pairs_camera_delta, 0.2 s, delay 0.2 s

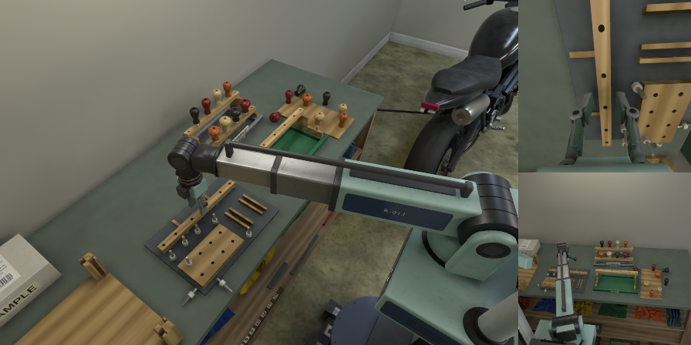R -193 106 997, 1 68 74, 80 44 -41, 38. Base. Camera 1732, -1 -68 -74

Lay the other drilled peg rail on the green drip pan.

position x=+0 y=+22 z=+24 | base forward=+0 left=+0 turn_left=+0.0
